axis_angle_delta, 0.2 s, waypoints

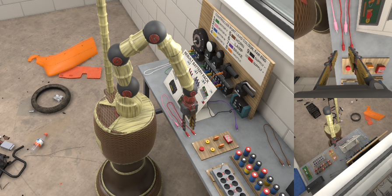R 342 -192 79, 0 -16 -99, 100 3 -1, 40. Base. Camera -315 -1125 1483, 26 64 -72, 93 -37 1

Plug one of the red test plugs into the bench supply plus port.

position: 0.0 0.3 -1.6; rotation: 0.00 0.09 1.00 0.5; gripper: 2.6
base: 0.0 0.0 0.0
